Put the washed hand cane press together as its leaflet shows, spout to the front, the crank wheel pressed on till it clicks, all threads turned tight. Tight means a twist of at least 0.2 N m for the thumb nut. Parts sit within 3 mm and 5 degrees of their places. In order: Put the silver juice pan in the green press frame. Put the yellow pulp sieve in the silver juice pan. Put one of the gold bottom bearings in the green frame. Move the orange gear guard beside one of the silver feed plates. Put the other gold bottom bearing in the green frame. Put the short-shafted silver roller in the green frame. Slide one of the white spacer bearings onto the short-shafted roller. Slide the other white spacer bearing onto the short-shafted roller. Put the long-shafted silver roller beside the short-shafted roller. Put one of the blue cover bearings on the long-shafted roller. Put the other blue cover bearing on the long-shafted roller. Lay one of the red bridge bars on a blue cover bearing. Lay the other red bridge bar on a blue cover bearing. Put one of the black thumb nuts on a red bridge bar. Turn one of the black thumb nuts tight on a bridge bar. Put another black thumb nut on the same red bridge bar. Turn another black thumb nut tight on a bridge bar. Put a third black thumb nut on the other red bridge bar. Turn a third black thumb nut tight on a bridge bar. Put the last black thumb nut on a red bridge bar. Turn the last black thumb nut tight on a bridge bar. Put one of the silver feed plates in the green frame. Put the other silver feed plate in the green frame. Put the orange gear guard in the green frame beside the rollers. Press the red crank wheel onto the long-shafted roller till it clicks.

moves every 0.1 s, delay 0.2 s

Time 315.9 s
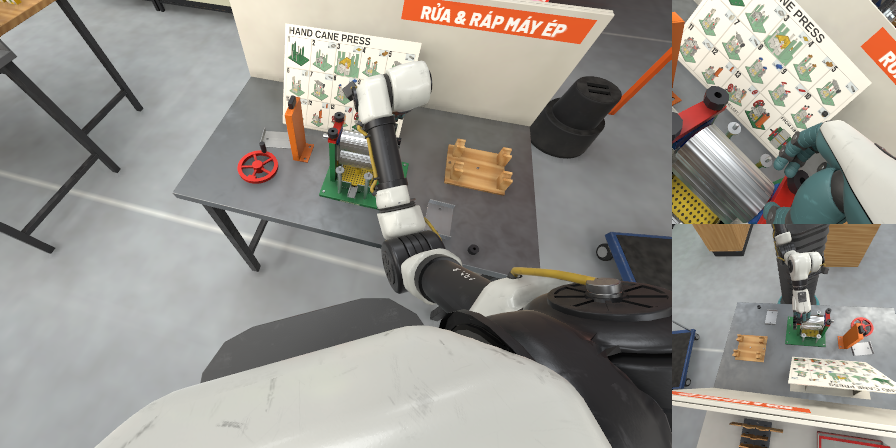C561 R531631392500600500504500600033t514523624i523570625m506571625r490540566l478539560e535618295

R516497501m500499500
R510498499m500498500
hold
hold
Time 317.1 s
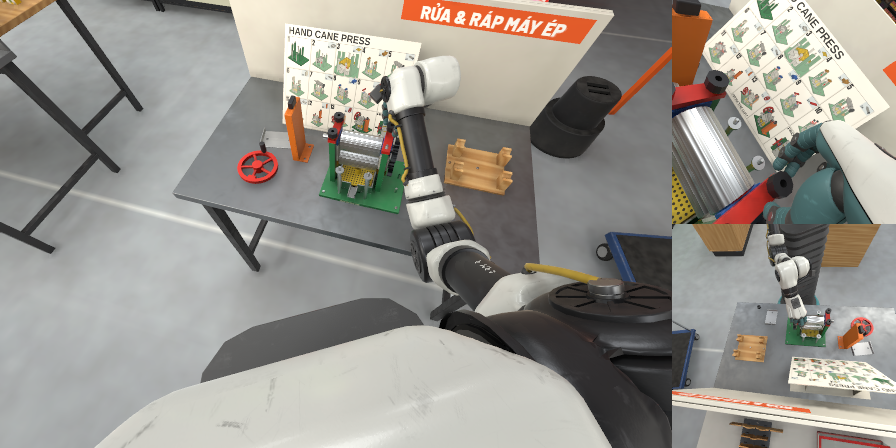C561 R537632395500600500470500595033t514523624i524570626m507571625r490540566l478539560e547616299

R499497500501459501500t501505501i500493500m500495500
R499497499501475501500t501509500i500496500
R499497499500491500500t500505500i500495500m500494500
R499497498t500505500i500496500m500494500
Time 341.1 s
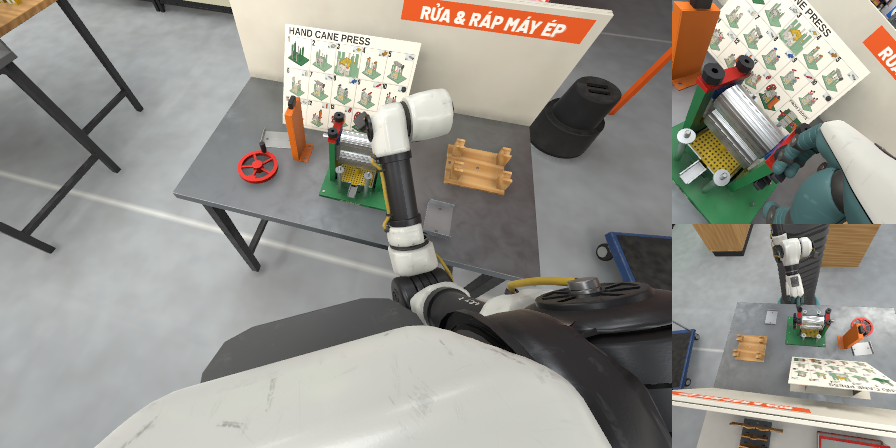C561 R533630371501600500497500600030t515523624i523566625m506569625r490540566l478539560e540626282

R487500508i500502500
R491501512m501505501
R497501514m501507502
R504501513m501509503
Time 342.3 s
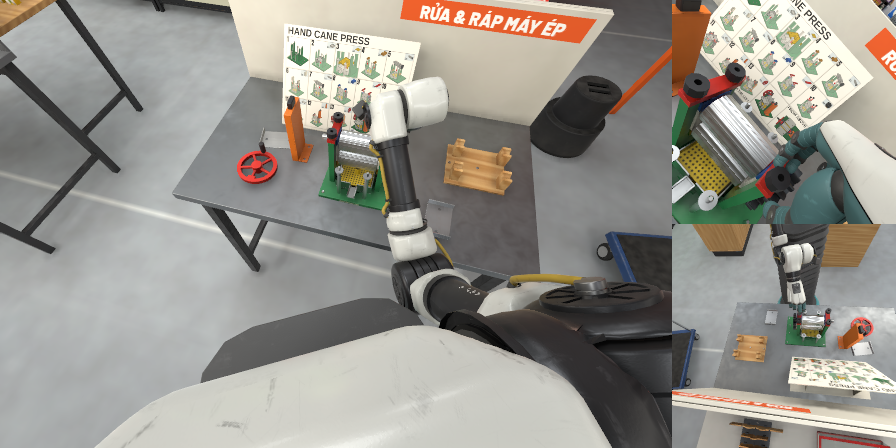C561 R533631378500600500497500600037t515523624i524573626m506577627r490540566l478539560e539623287

R506498498i499496499m500496498
R511497497i499495500m500495499
R513497493
R512498489i499492499m500499500
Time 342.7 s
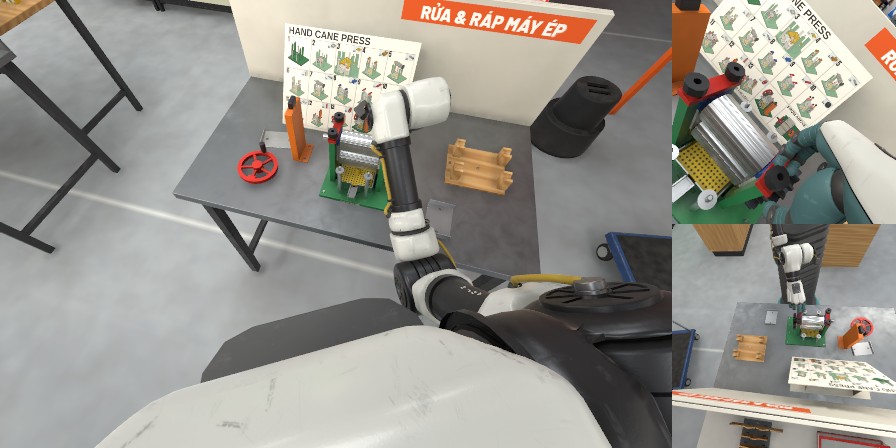C561 R535631378500600500497500600035t515523624i524574626m506572625r490540566l478539560e541623287

R508499486i499489498
R502499483i499486498m500501500
R494499483i499485497
R487498487i500489498
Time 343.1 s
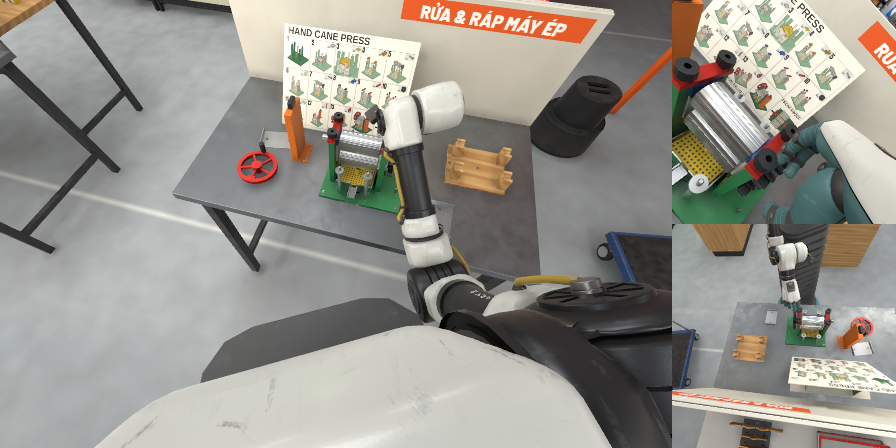C561 R539630374501600500497500600035t515523624i523576626m506570625r490540566l478539560e546625284

R484498493i500498499
R485499498i501505501
R486499500i501507501
R485499501i501506501
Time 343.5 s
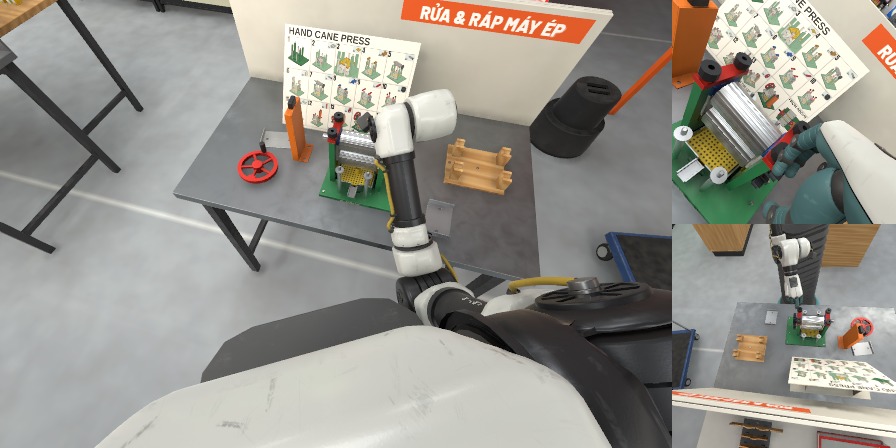C561 R535630371500600500497500600029t515523624i523564624m506570625r490540566l478539560e542626282

R485500504i500503501m501503501
R487500507
R492500511m501506502
R497500514
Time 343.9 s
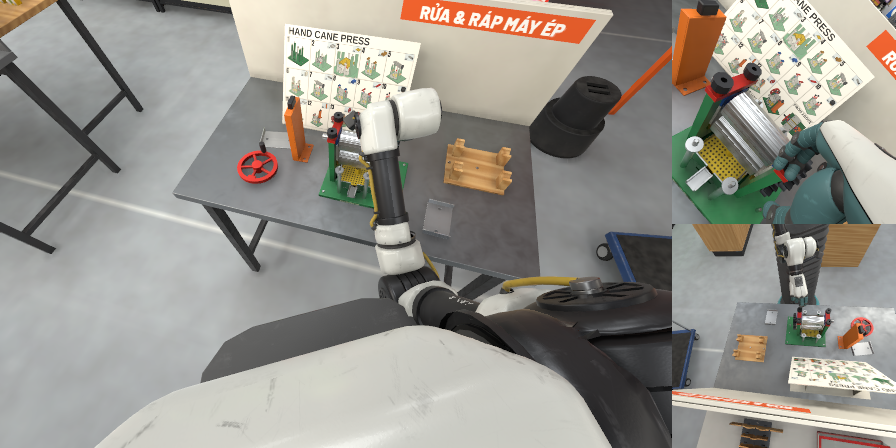C561 R529630372500600500497500600031t515523624i524571625m506567624r490540566l478539560e533625282

R504501513m500507503
R510500511m500508503
R515499507m499508503
R517500502m498505501
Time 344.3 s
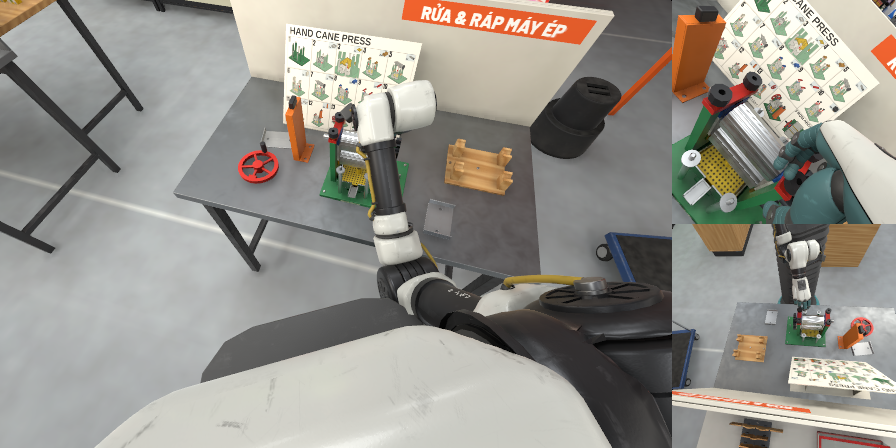C561 R528630377500600500496500600031t515523624i523571625m507568625r490540566l478539560e534624286

R512499499m498500500
Rm499497499
Rm500496499
Rm501495498
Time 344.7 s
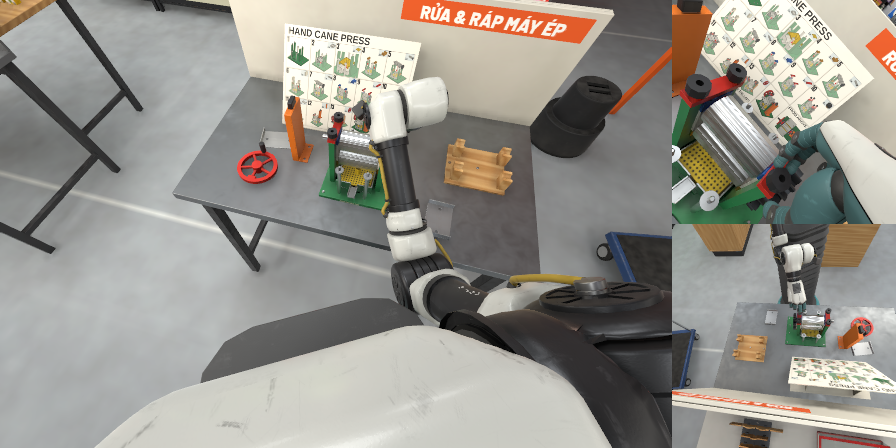C561 R533631378500600500497500600036t515523624i524573626m506576627r490540566l478539560e539623287

R501499499i500497499
R507499500i500496499m501495498
R513498499m500495498
R516498494i499496499m500496499
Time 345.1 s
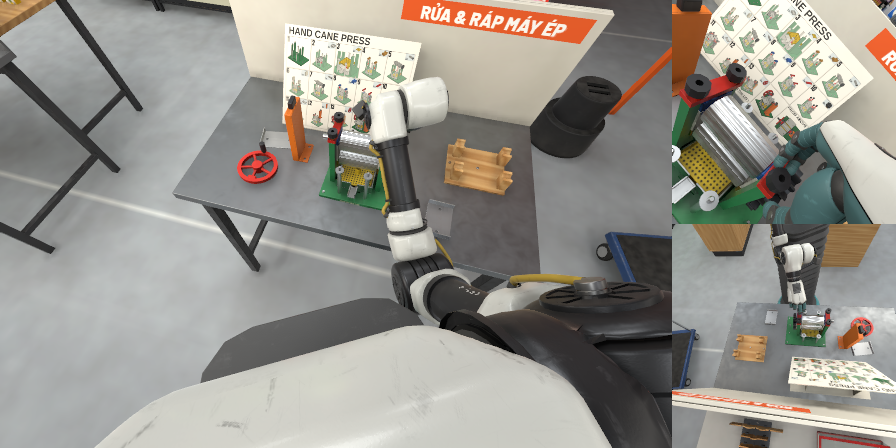C561 R534631378500600500497500600035t515523624i524572625m507574626r490540566l478539560e540623287

R514498489i498494499m500500501
R508498484
R501499481i499492499
R493498482i499492499
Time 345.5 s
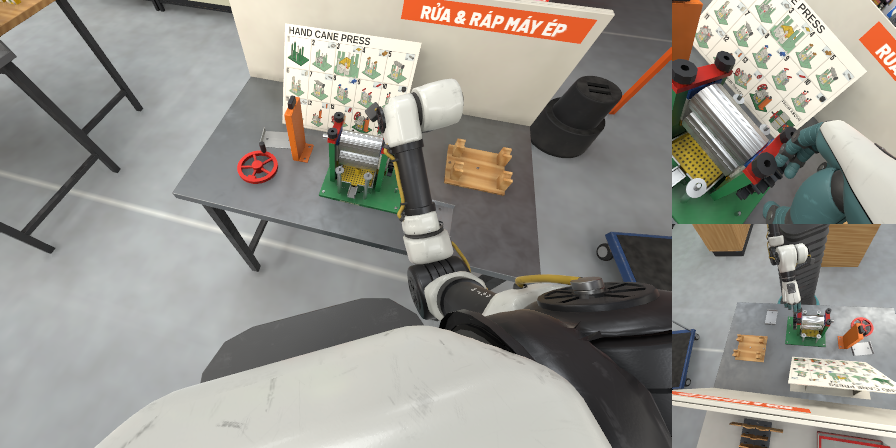C561 R540631376501600500497500600034t515523624i524574625m507570625r490540566l478539560e547624286

R488498485i500498500
R485499492i501502501
R483499496i501504501
R482499499
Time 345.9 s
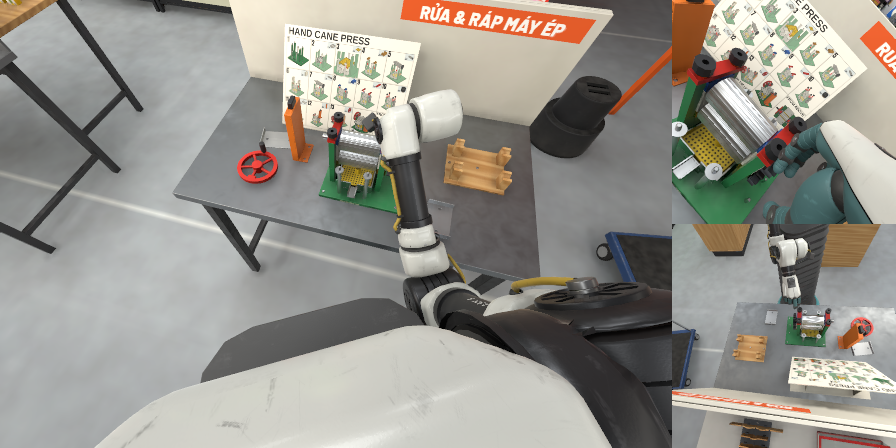C561 R537631370500600500497500600031t515523624i523567625m507571625r490540566l478539560e545626281

R483499501
R484499505
R486499510m500502500
R491499514m500503500
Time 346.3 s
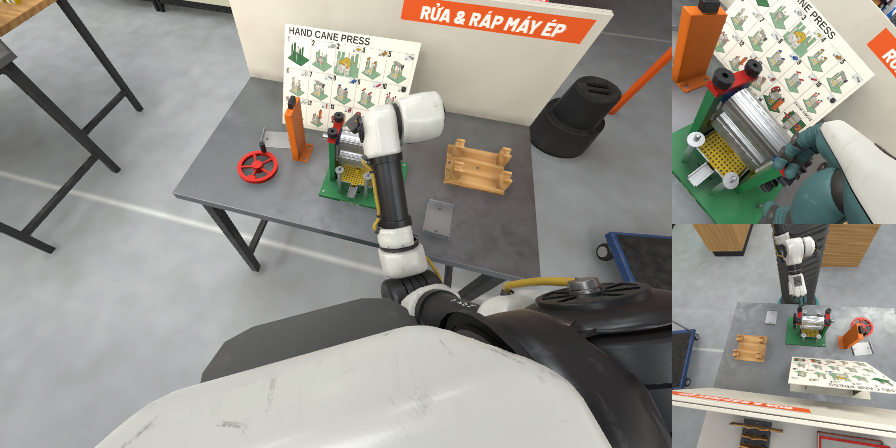C561 R530631370500600500497500600032t515523624i524570626m507569625r490540566l478539560e535626280

R498499516
R505499514m500501500
R510498511
R514498506
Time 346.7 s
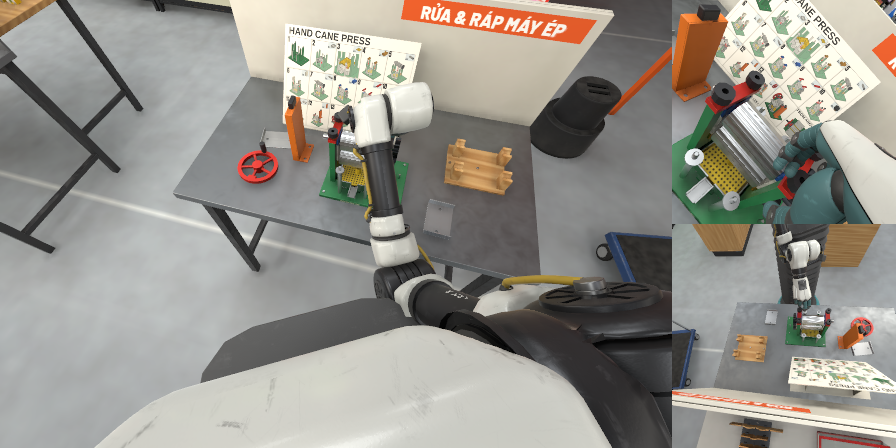C561 R527631376500600499497501600033t515523624i524570626m507571625r490540566l478539560e532624284

R516498502m499499500
R511498499
Rm499497500
hold
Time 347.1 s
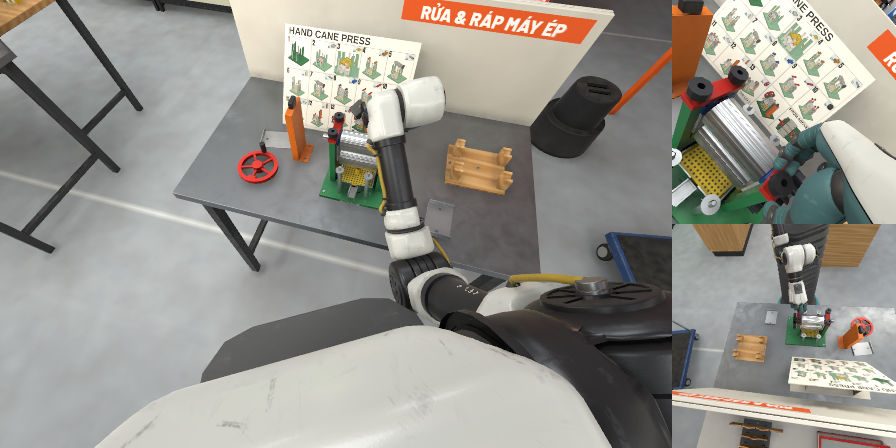C561 R533631379501600499497501600033t515523624i524570626m506572625r490540566l478539560e538623287

hold
hold
hold
R500501501500482500500m501498499
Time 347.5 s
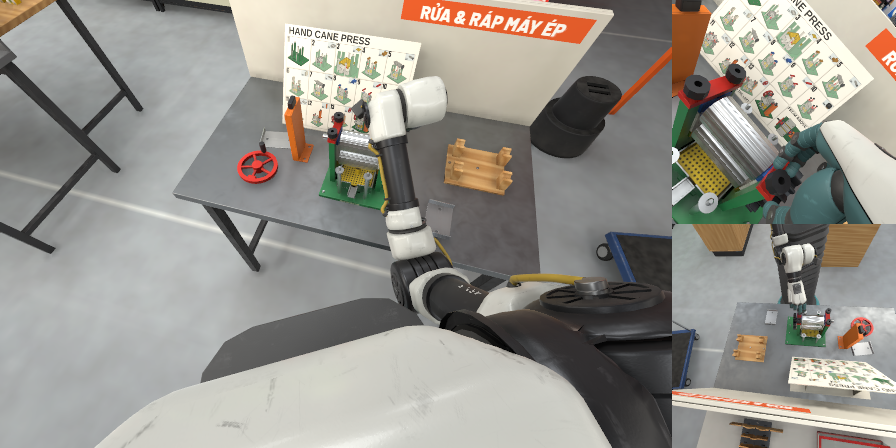C561 R533631379501600500497500600033t515523624i524571626m506572626r490540566l478539560e539623287

R500503504500463500500
R501501503500457501500
R500499500500456501500m500501500
R499498499500456501500
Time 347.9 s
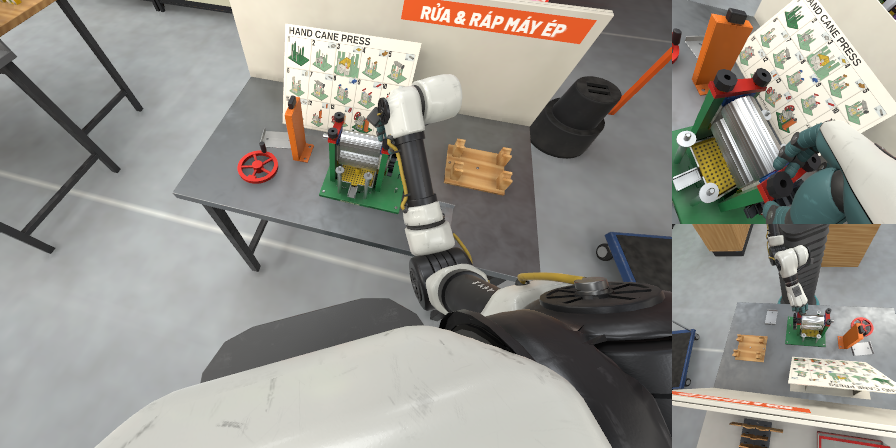C561 R533632381501600499463501593032t515523624i524571626m507570625r490540566l478539560e548622289

R499497499500459501500t500504500i500494499m500496500
R499497499500474501500i500494500
Rt500504500
R499498499t500504500i500496500m500496500
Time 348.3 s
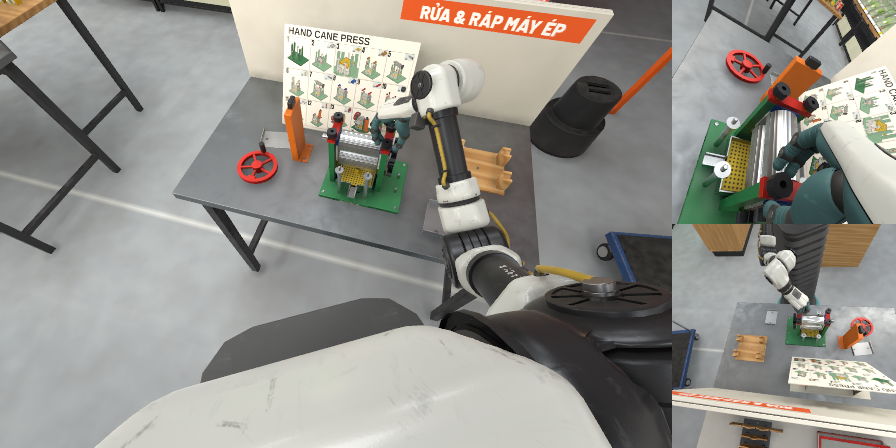C561 R533632380501600499416501555028t515525624i524568625m507569625r490540566l478539560e560615297

Ri500496500m500496500
Rt500501500m500499500
Rt501515495i499492497m499493497r500500499l501501499
Rt503531487i497485494m499486493r500500497l501500497
R500498499501503500500t504538482i497481492m499482491
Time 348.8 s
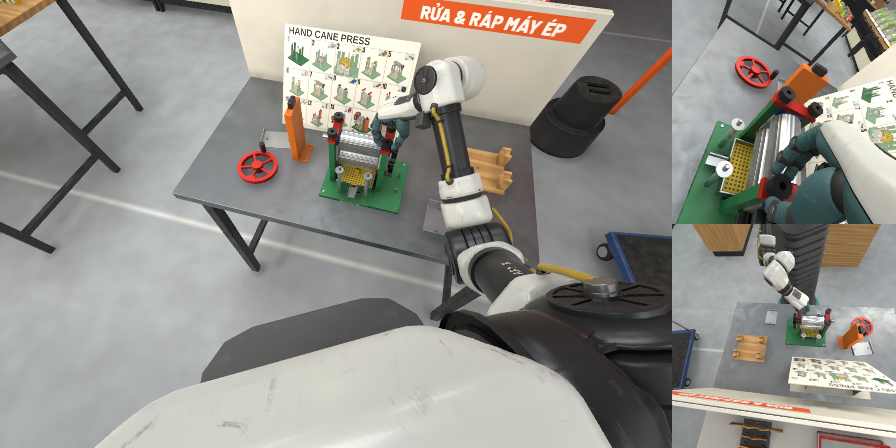C561 R533632381500600499415501552022t515528624i524563626m507565625r490540566l478539560e562614298

R499498499501522500500t503529488i497485494m499487494r500500497l501500497
R499498499500541499500t502528489m499486494r500500497l501501497
R499497499500549499500t503529487i497484494m499485493
R499497499501551499500t503530487i498483494m500484493r500500497l500500498
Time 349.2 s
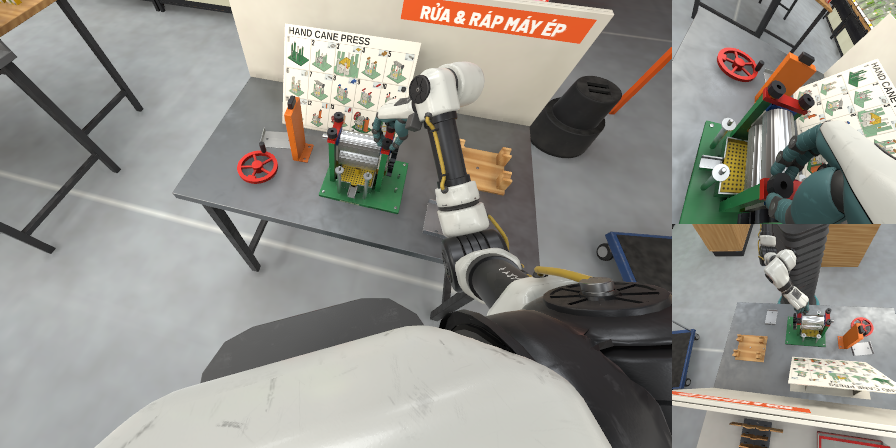C561 R533632380500600499428500570017t516531623i524562625m506564624r490540562l479539557e561616295

R500498499501550499500t503528488i498484494m500485494r500500497l500500498
R500498499500551499500t503527489i497485495m500486494l500500498
R500497499500552499500t503524491i497487496m500487495r500501497l500501498
R500497498500553498500t503515495i498491497m500490496l500501498
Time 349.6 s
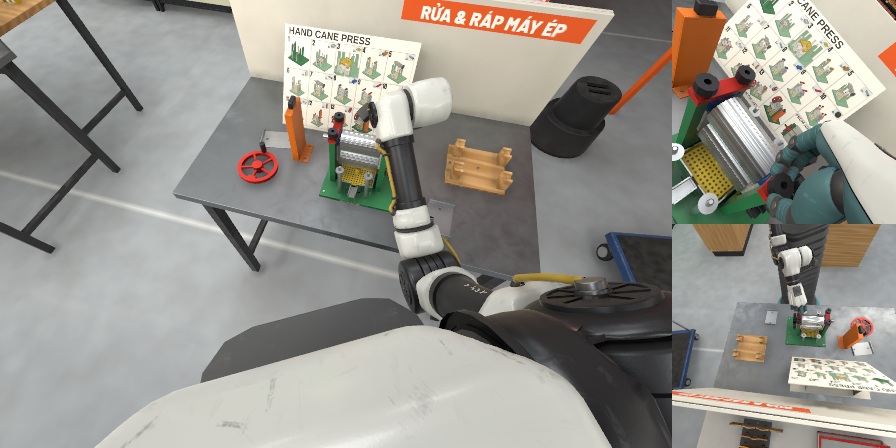C561 R533632381499600500497500600017t514531623i524562625m506564625r490540559l479540554e543623288

R501498498500552498500t505516495m499489496
R501498497500550499500t507517495m498487495r499501499l500501499
R502497496500533499500t508518494m498486494
R502497496499513499500t509520493i498492497m498484493r499502499
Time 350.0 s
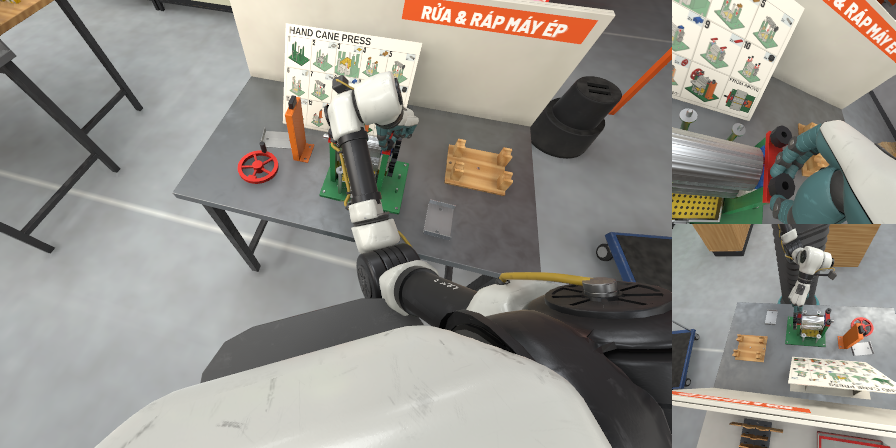C561 R533632381499600500568500574016t511532623i524560625m507567625r490541557l479541552e525619289

Rm499483493
Rt510521493i498492497
Rt508517494i498493497m499486494
Rt503507498i499497499m499494498
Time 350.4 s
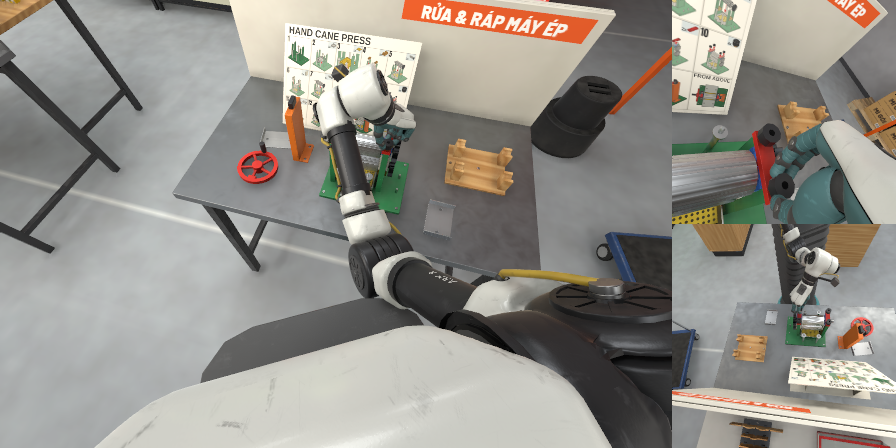C561 R533632381500600500581500559016t511532623i524560624m507567626r490542556l478541551e521616292

Rt499499500i500501500m499501500r500499500
Rt500497500i500503500m500503500
R502498496t500495500i499504500m500505500
Rt502492501i500508500m500505500r500499502l501498502
Rt503494501i499508500m500501500r500499506l501498506
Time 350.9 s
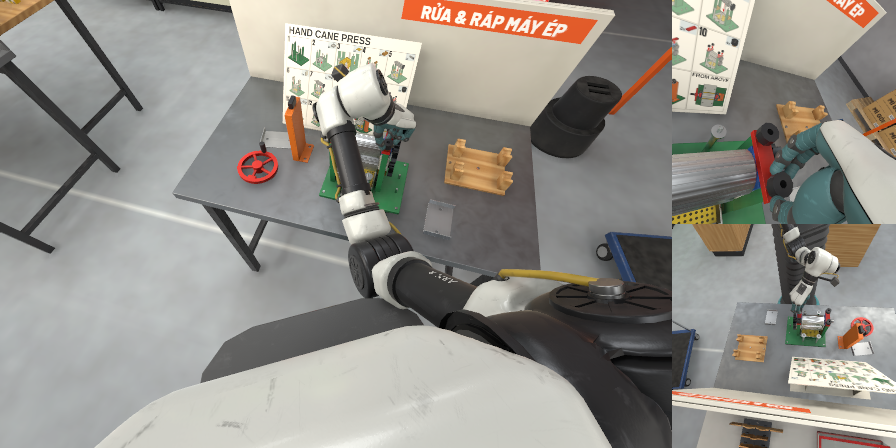C561 R533632380500600500581500558021t511530623i526564625m506569626r490542556l478541551e521616293

Rt503496501i498507500r500499505
R499499499500498500500i498502500l500499503
R499499500500486500500t501499500i499499500r500500502l500500502
R499499499500473500500r500500502l500500502
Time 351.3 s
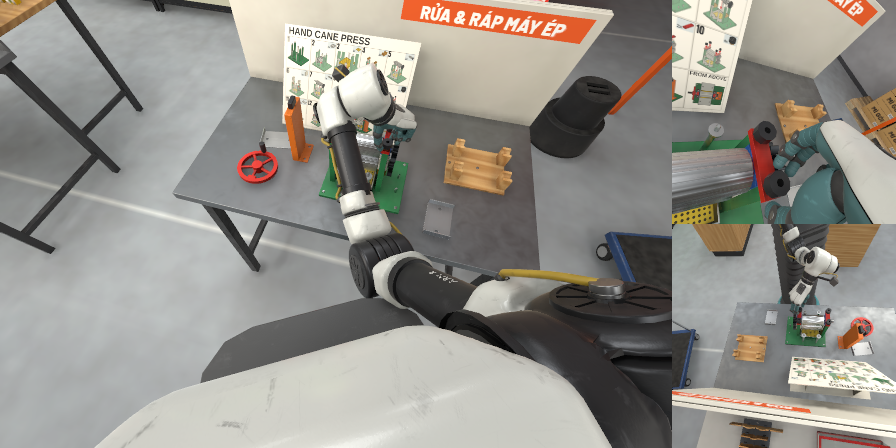C561 R533632381500600500581500558034t514523624i524573625m506572626r490540561l479539556e521616293

R500498498500466500500t501500500
R500498498500466500500t501504500i500497500m500494499r500500504l500500502
R500498499500478500500i500491500r500500503
R499498499t500504500
